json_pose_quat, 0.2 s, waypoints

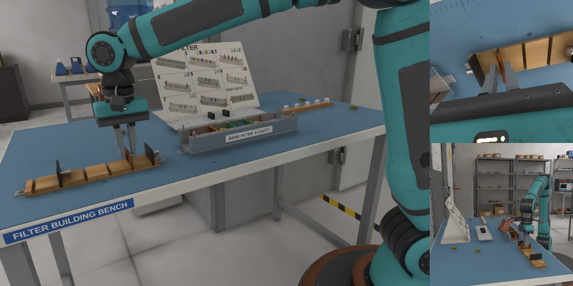R 235 675 45, 0 0 -100, -34 94 0, 15. Camera -412 554 295, 93 -13 -36, -15 -99 -4
{"arm": {"position": [0.235, 0.675, 0.045], "rotation": [0.001, -0.173, 0.985, 0.002], "gripper": 0.015}}

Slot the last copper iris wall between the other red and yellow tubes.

{"arm": {"rotation": [-0.001, -0.173, 0.985, -0.001], "gripper": 0.000}}
